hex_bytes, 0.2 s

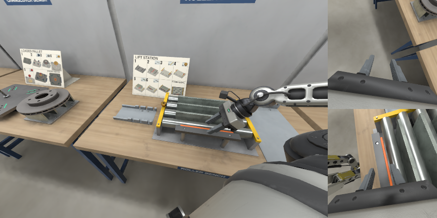R 200 376 304, -56 83 10, 19 0 98, 45. L -541 277 -33, -42 84 35, 64 0 77, 46. Base. Head -28 42. Camera 508, 0 67 74, 100 0 0

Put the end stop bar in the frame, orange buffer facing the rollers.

8987FC60380080080097A80080080080080080094D800800800800800
